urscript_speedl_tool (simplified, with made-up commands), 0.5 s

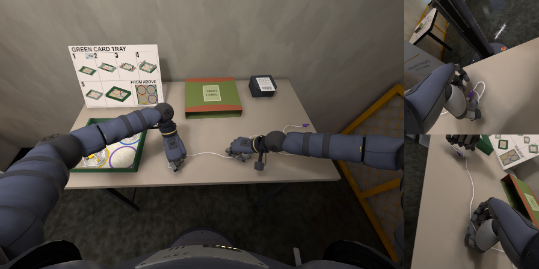R 150 662 346, 0 100 0, -87 0 49, 2, tips 18 34 106, 18 60 108, 6 43 74, -10 40 66, -21 39 59. L -120 642 320, -1 100 4, -34 -5 94, 29, tips 15 -16 107, 16 -78 107, 7 -44 74, -10 -40 66, -22 -39 59. Base. Head 0 54. Camera 1460, 0 81 58, 100 0 0

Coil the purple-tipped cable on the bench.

right: speedl(in_tool([0.000, 0.001, -0.001, 0.00, 0.01, 0.02]), a=5)
right: rq_move(245)
right: set_thumb([0.000, 0.000, 0.000])
right: set_index([0.000, 0.000, 0.000])
right: set_middle([0.000, 0.000, 0.000])
right: set_ring([0.000, 0.000, 0.000])
right: set_little([0.000, 0.000, 0.000])
left: speedl(in_tool([0.000, -0.001, 0.001, 0.01, -0.01, 0.07]), a=5)
left: rq_move(176)
left: set_thumb([0.000, 0.000, 0.000])
left: set_index([0.000, 0.000, 0.000])
left: set_middle([0.000, 0.000, 0.000])
left: set_ring([0.000, 0.000, 0.000])
left: set_little([0.000, 0.000, 0.000])
set_base([0.000, 0.000, 0.000])
set_head([0.00, 0.00])
